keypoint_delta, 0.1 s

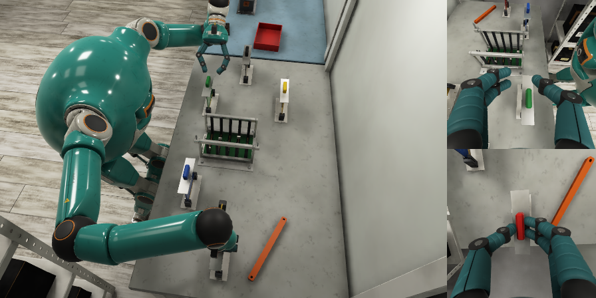R -11 787 240, 2 99 17, 99 0 -13, 11, tips 0 -16 146, 12 12 147, -12 12 147. L -38 717 835, -10 65 -75, -99 0 14, 34, tips 0 26 145, 12 -25 147, -12 -25 147. Base. Camera 921, 0 83 56, 100 0 0

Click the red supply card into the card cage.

R500500500511500498489500501t500512495i500491496m500491496 L500500500496500501504500499t500500500i500500500m500500500 B500500500
